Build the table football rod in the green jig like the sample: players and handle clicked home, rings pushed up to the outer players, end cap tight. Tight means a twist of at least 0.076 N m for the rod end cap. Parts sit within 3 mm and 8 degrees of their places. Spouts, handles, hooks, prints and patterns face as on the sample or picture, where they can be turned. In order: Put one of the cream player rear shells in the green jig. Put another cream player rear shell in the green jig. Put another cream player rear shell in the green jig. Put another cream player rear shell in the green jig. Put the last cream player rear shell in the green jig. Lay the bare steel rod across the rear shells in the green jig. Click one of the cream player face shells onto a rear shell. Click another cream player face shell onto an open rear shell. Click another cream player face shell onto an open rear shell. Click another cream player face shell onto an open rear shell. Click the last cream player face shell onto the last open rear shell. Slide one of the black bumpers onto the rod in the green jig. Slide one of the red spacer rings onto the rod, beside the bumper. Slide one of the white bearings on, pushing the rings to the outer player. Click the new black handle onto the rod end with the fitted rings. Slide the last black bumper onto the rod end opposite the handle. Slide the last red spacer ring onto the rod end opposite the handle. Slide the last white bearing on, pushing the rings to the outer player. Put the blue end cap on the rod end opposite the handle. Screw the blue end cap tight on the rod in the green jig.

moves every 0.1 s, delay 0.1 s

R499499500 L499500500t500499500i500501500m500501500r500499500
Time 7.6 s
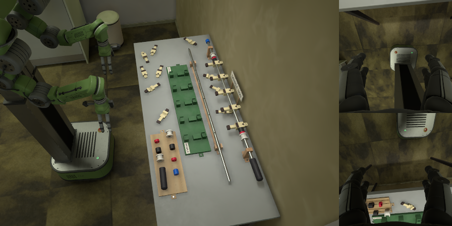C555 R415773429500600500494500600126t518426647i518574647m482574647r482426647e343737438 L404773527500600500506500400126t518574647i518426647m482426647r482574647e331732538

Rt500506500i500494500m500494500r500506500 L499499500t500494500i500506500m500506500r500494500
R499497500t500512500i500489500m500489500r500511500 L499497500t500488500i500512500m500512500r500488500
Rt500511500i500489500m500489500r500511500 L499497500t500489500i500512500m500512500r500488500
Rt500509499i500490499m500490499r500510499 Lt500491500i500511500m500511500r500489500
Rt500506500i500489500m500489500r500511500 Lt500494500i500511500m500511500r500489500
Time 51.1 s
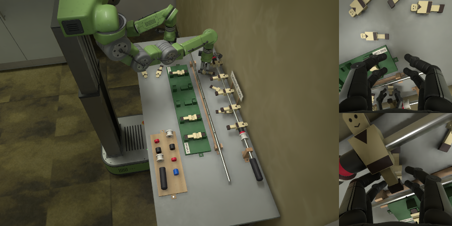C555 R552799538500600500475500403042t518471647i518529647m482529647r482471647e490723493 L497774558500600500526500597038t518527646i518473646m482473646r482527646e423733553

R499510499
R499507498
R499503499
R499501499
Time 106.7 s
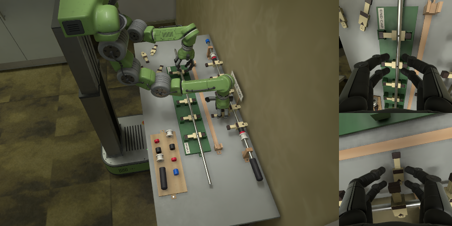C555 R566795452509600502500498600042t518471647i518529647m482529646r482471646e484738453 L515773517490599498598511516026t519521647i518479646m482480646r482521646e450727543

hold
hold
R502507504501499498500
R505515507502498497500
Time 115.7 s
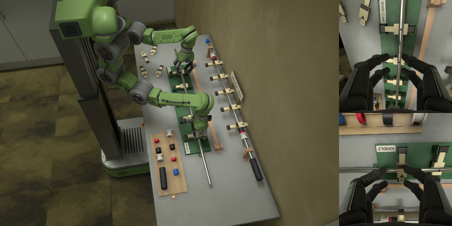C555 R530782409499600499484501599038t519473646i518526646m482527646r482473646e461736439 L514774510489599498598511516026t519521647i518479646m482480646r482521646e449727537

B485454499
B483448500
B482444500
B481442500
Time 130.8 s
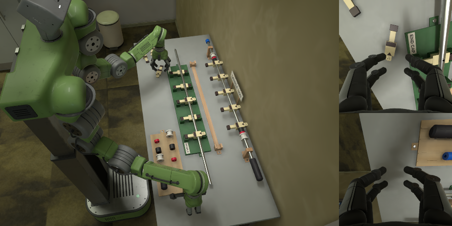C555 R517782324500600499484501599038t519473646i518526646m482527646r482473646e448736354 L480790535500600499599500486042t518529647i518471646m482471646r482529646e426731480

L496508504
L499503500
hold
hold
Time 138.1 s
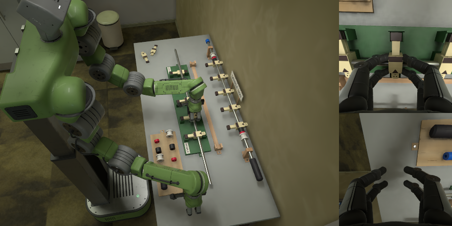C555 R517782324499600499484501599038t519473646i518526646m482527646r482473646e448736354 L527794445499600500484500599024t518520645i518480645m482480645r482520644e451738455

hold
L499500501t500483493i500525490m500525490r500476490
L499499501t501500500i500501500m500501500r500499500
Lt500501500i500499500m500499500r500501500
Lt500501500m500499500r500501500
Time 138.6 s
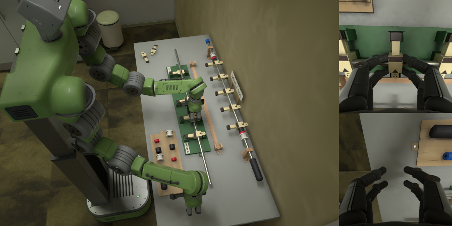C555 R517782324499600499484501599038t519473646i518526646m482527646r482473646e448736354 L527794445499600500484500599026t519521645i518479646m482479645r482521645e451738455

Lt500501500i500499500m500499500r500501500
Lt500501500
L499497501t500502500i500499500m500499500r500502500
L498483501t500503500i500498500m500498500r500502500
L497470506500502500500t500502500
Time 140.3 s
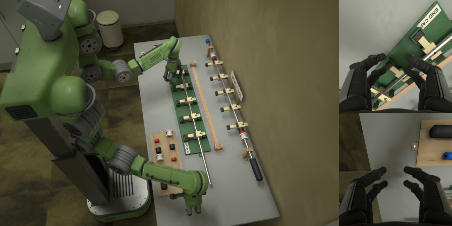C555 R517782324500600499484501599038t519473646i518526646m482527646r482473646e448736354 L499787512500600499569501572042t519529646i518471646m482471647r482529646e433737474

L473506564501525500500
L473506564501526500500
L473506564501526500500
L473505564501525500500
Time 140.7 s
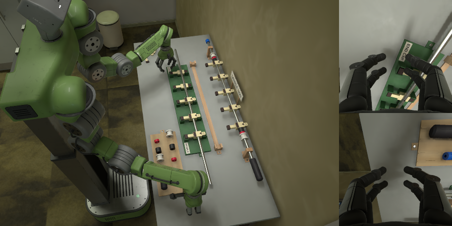C555 R517782324500600499484501599038t519473646i518526646m482527646r482473646e448736354 L488790539500600499591501543042t519529646i518471646m482471647r482529646e433734484

L473505564501525500500
L473505565502525499500
L473505564502525499500
L473505562501525500500
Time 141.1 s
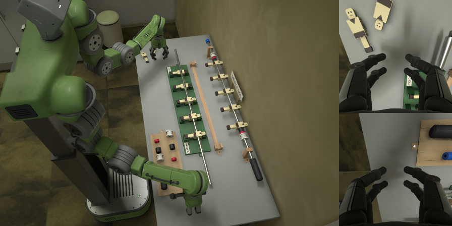C555 R517782324500600499484501599038t519473646i518526646m482527646r482473646e448736354 L477792566500600499600500508042t519529646i518471646m482471647r482529646e434729499

L475504557501523500500
L480503548501519499500
L487502530501512499500
L494500513502505500500
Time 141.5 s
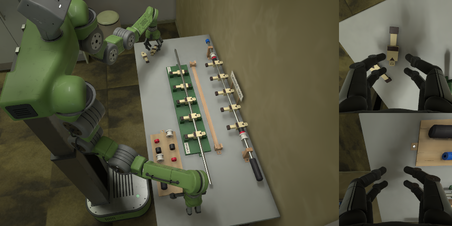C555 R517782324500600499484501599038t519473646i518526646m482527646r482473646e448736354 L468795588500600499597500478042t519529646i518471646m482471647r482529646e435720518

L498499503502502500500
L499498500
hold
hold
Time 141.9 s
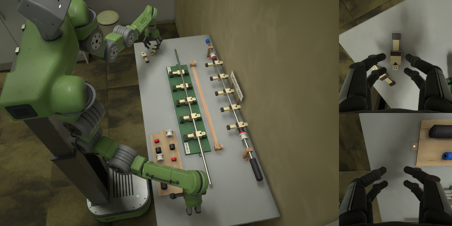C555 R517782324499600499484501599038t519473646i518526646m482527646r482473646e448736354 L467795590500600500597500474042t519529646i518471646m482471647r482529646e435718520

hold
hold
hold
L500498498
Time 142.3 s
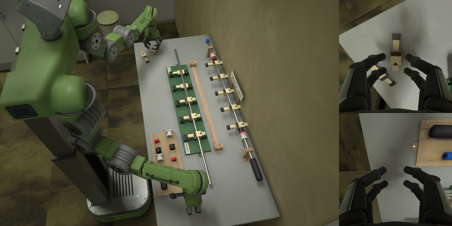C555 R517782324500600499484501599038t519473646i518526646m482527646r482473646e448736354 L467795590500600500597500475042t519529646i518471646m482471647r482529646e435718520

L500498497
hold
hold
hold
L499508499499500500500
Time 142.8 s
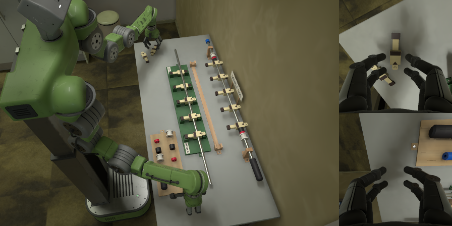C555 R517782324499600499484501599038t519473646i518526646m482527646r482473646e448736354 L467795589500600501597500475042t519529646i518471646m482471647r482529646e435718520

L499516498
L499517498
L499513499
L499509499
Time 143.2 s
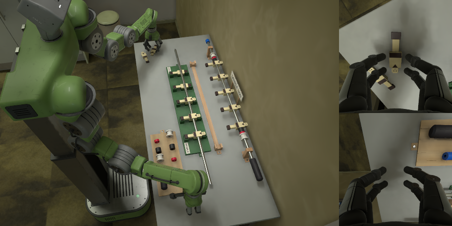C555 R517782324499600499484501599038t519473646i518526646m482527646r482473646e448736354 L467800589500600499597500475042t519529646i518471646m482471647r482529646e436719521

L499507498
hold
L499500499
hold
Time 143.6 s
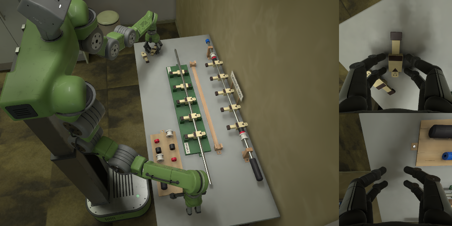C555 R517782324500600499484501599038t519473646i518526646m482527646r482473646e448736354 L467803589500600499597500475042t519529646i518471646m482471647r482529646e436719522

hold
Lt500498500i500502500m500503500r500498500
Lt500492500i500508500m500508500r500492500
Lt500498499i500504499m500504499r500496499
Lt500486496i500521494m500520494r500479494
Lt500497500i500503500m500503500r500498500
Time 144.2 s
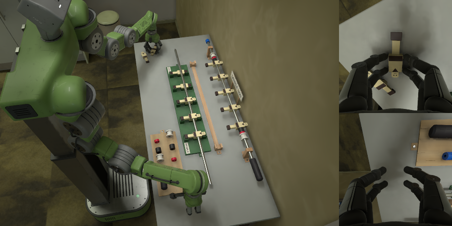C555 R517782324499600499484501599038t519473646i518526646m482527646r482473646e448736354 L467804589500600500597500475032t519524646i518476646m482476646r482524646e436719522

Lt500500501m500501500r500499500
Lt500488496i500520493m500521493r500480493
Lt500474488i500538480m500538480r500462480
Lt500468483i500544472m500545472r500455472
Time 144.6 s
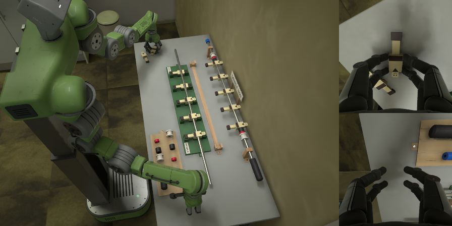C555 R517782324500600499484501599038t519473646i518526646m482527646r482473646e448736354 L467803589500600500597500475027t519522646i518479646m482479646r482522646e436719522

hold
hold
L502486496500497500500
L506475491500492500500
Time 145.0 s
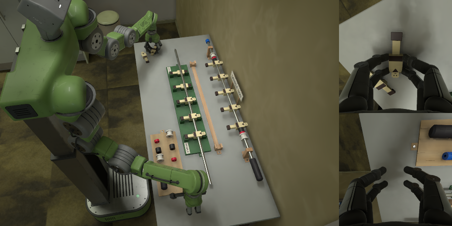C555 R517782324499600499484501599038t519473646i518526646m482527646r482473646e448736354 L467803589500600499597500475024t519520645i518480645m482480645r482520645e436719522

L514476480500482500500
Re501501500 L521484470500472500500e505508477
L525489465500467500500
L526492464500466500500
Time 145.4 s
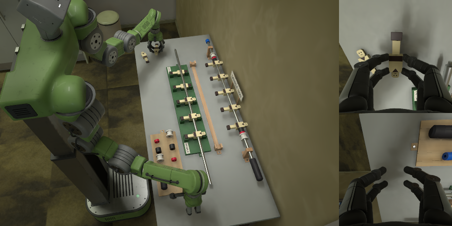C555 R517782324499600499484501599038t519473646i518526646m482527646r482473646e448736354 L474795580500600500600500505024t519520645i518480645m482480645r482520645e436722514

L526494464499466501500
L526493466499466500500
L526493466500466500500
L525493465500467500500
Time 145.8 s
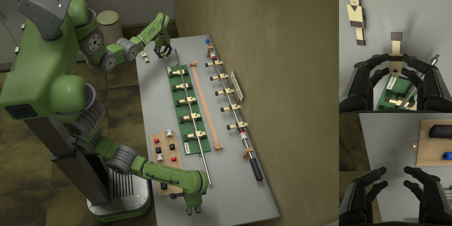C555 R517782324499600499484501599038t519473646i518526646m482527646r482473646e448736354 L486792565500600500585500553024t519520645i518480645m482480645r482520645e439726505

L526492464499466500500
L526492465499466500500
L526493465500466500500
L526493465500466500500
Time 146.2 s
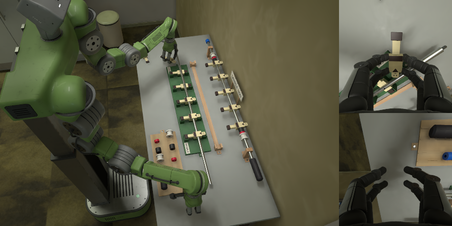C555 R517782324499600499484501599038t519473646i518526646m482527646r482473646e448736354 L497789551500600500550500587024t519520645i518480645m482480645r482520645e442729497

L526493466499466499500
L525493467499467499500
L522496469500470500500
L519498474500475500500
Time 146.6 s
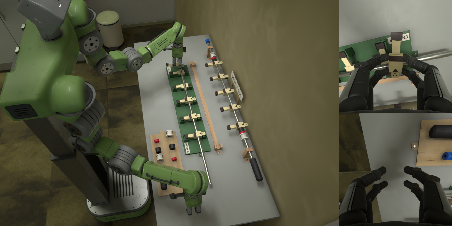C555 R517782324499600499484501599038t519473646i518526646m482527646r482473646e448736354 L508787536500600500503500600024t519520645i518480645m482480645r482520645e446731491

L511502484499485500500
L504502494499494499500
L499502499500498499500
L498501501
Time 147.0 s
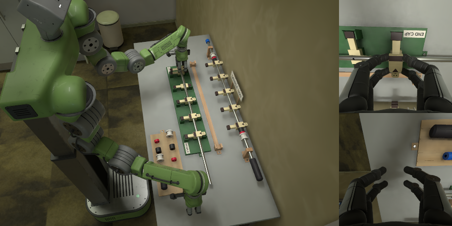C555 R517782324499600499484501599038t519473646i518526646m482527646r482473646e448736354 L513787531500600500484500599024t519520645i518480645m482480645r482520645e448732488

hold
L499499500
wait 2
L500506500
L500512500
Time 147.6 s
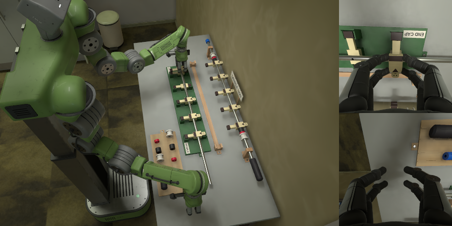C555 R517782324499600499484501599038t519473646i518526646m482527646r482473646e448736354 L513788531500600500484500599024t519520645i518480645m482480645r482520645e448732488

L500512500
L499509500
L499507500
L499506500
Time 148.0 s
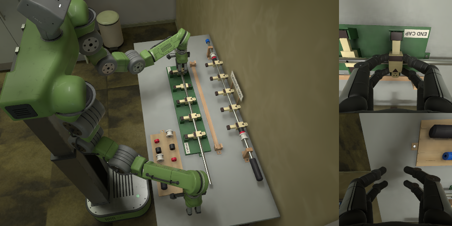C555 R517782324499600499484501599038t519473646i518526646m482527646r482473646e448736354 L513792531500600500484500599024t519520645i518480645m482480645r482520645e448733488

L499508500
L498512499
L498516500
L498519500
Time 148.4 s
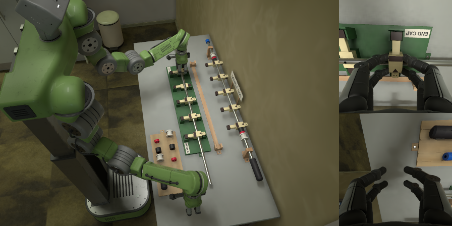C555 R516782324500600499484501599038t519473646i518526646m482527646r482473646e448736354 L513793531501600501484499599024t519520645i518480645m482480645r482520645e449734488

L498519500
hold
L498514500
L498509500
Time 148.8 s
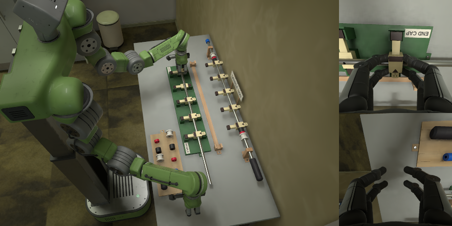C555 R516782323500600500484500599038t519473646i518526646m482527646r482473646e448736354 L513794531502600501484499599024t519520645i518480644m482480645r482520645e449734489

L498505500
L498501500
hold
L499501500
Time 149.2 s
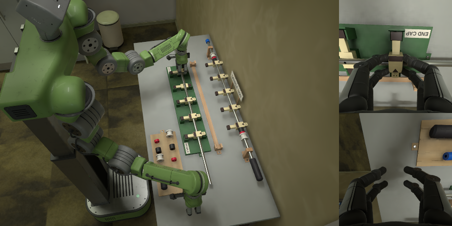C555 R517782324499600499484501599038t519473646i518526646m482527646r482473646e448736354 L513793531501600500484500599024t519520645i518480645m482480645r482520645e448734488

hold
hold
L499500500t500477489i500534482m500535482r500466482
L499499500t500492497i500513496m500513496r500487496
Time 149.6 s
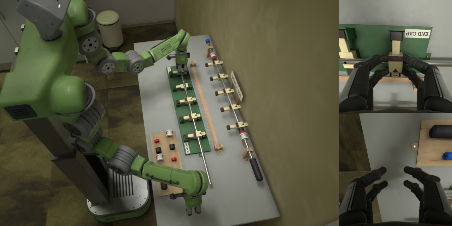C555 R517782324500600499484501599038t519473646i518526646m482527646r482473646e448736354 L513793531501600500484500599024t519520645i518480645m482480645r482520645e448734488

Lt500501500i500500501m500500501r500500501
L499499500t500501500i500499500m500499500r500501500
Lt500501500i500499500m500499500r500501500
Lt500501499i500499499m500499499r500501499
hold
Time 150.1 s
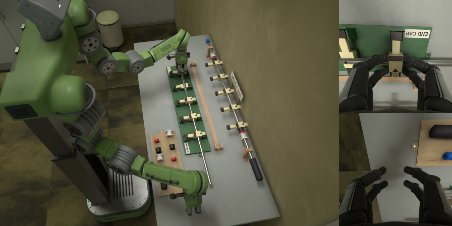C555 R517782324499600499484501599038t519473646i518526646m482527646r482473646e448736354 L513793531500600500484500599030t519523645i518477645m482477646r482523645e448734488

Lt500501500
hold
L498499500t500499500
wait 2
L499500500
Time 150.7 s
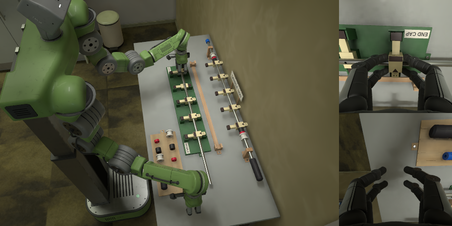C555 R517782324499600499484501599038t519473646i518526646m482527646r482473646e448736354 L513793531500600500484500599031t519523644i518477645m482477645r482523645e448734488

hold
L497494501500499500500t500501500i500498500m500498500r500502500
L494483504500496500500
L486480510500489499500i500499500m500499500
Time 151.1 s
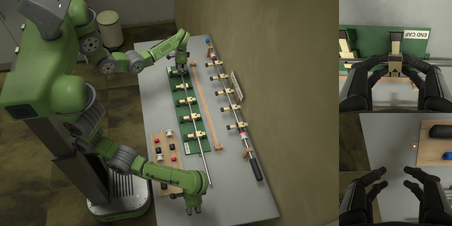C555 R517782324499600499484501599038t519473646i518526646m482527646r482473646e448736354 L512792531500600500483500598032t519524644i518476645m482476645r482524645e448734488

L474487519500479500500t500502501i500498501m500497501r500502501
L465495525500472500500t500503501i500497501m500497501r500503501
L463499528499469500500t500504502i500497501m500497501
L462501528499468501500i500497501m500498501r500502501
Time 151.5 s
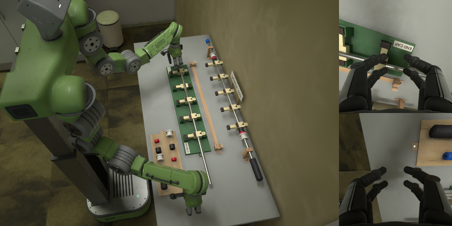C555 R517782324499600499484501599038t519473646i518526646m482527646r482473646e448736354 L501787540501600501452500588037t519526645i518473646m482473646r482527646e443734490

L462501528500468501500r500502501
L462501528500468501500t500501500m500499500
L463501527500468500500m500499500
L463500528500468500500
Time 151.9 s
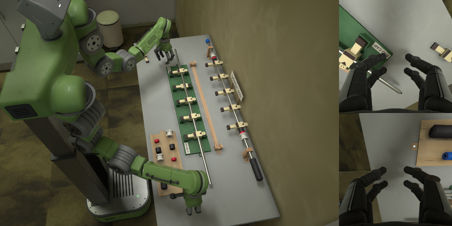C555 R517782324499600499484501599038t519473646i518526646m482527646r482473646e448736354 L485788552500600500417501556042t519529646i518471647m482472647r482529647e436736493

L462501528500469501500
L462500528500469501500
L462500528501468500500
L463501528501468500500
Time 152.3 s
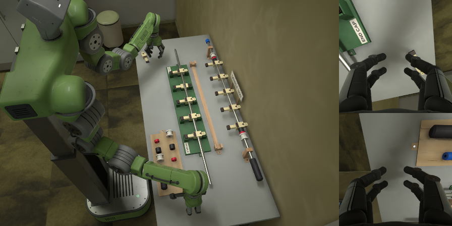C555 R517782324500600499484501599038t519473646i518526646m482527646r482473646e448736354 L470788564500600500401500513042t519529646i518471647m482471647r482529647e431737498

L463502528500469501500
L466507525500472501500
L472514520500476500500
L481516512500484500500
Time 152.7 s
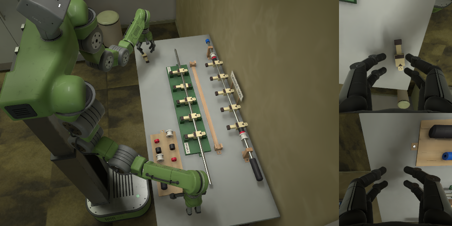C555 R517782324500600499484501599038t519473646i518526646m482527646r482473646e448736354 L455791575500600500405500469042t519529646i518471647m482471647r482529647e426737504

L491510505501493500500
L497504501
hold
hold
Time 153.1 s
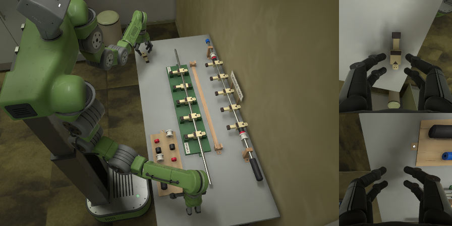C555 R517782324499600499484501599038t519473646i518526646m482527646r482473646e448736354 L452795578500600500409500460042t519529646i518471647m482471647r482529647e425737506

hold
hold
L500508499
L500516498
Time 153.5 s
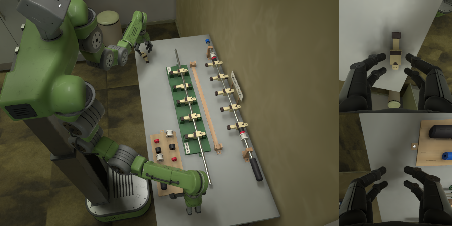C555 R517782324500600499484501599038t519473646i518526646m482527646r482473646e448736354 L452795578500600500408500460042t519529646i518471647m482471647r482529647e424738506

L500517498
L500514499
L499510499
L499507499500500500500
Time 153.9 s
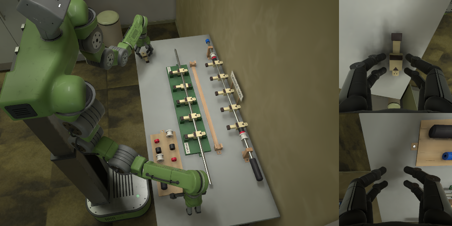C555 R517782324499600499484501599038t519473646i518526646m482527646r482473646e448736354 L452802578500600500408500460042t519529646i518471647m482471647r482529647e425739505

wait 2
L499500499
hold
Lt500498500i500503500m500503500r500497500
Lt500492500i500508500m500509500r500491500
Lt500497500i500505499m500505499r500495499
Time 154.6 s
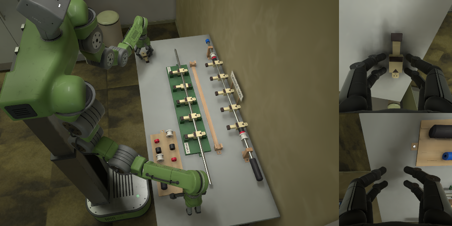C555 R517782324499600499484501599038t519473646i518526646m482527646r482473646e448736354 L452804578500600500408500460041t519529646i518472647m482471647r482529647e425739505

Lt500486496i500521493m500521493r500479493
Lt499474489i500537482m500537482r500463482
Lt499466482i500545472m500546471r500454471
Li500543473m500544473
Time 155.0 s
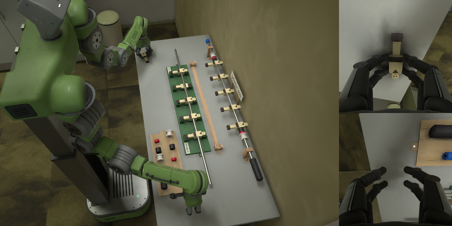C555 R517782324499600499484501599038t519473646i518526646m482527646r482473646e448736354 L452804578500600500408500460025t518521646i518481645m482480645r482521645e425739505

Lr500455472
Lt501468483
Lr500456473
hold
L499496499
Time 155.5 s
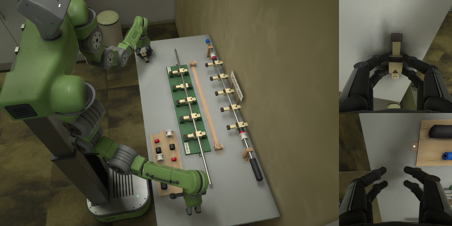C555 R517782324499600499484501599038t519473646i518526646m482527646r482473646e448736354 L452804578500600500408500460024t519521645i518481645m482480645r482520645e425739505

L499484499
L502472497500502500500
L514469483500512500500
L527474467500522500500
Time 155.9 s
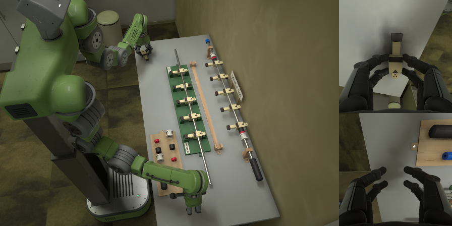C555 R517782324499600499484501599038t519473646i518526646m482527646r482473646e448736354 L452798577500600500408500461024t519521645i518481645m482480645r482520645e425738505

L536483457500529501500
L539491453499532501500
L540495451499533500500
L540496452499532499500
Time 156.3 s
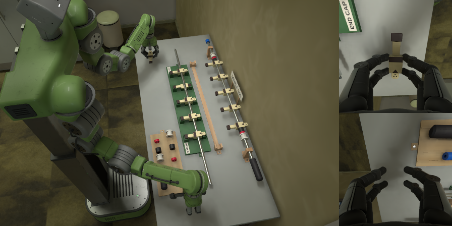C555 R517782324499600499484501599038t519473646i518526646m482527646r482473646e448736354 L466790561499600501400499498024t519521645i518481645m482480645r482520645e428740496

L540496453499532500500
L540496452499533500500
L540496453499533499500
L540496452499533499500
